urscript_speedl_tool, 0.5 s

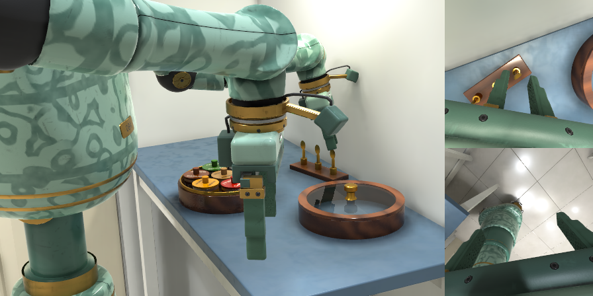R 29 326 751, 0 100 0, -16 0 -99, 110. L 222 460 1515, 25 97 -5, -20 0 -98, 29. Base. Camera 550, -2 29 96, 100 5 0

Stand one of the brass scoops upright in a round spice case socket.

speedl(in_tool([0.000, 0.000, 0.000, 0.00, 0.00, 0.00]), a=5) # right
rq_move(0) # right
speedl(in_tool([-0.009, -0.002, 0.039, -0.01, 0.01, 0.07]), a=5) # left
rq_move(187) # left
set_base([0.000, 0.000, 0.000])
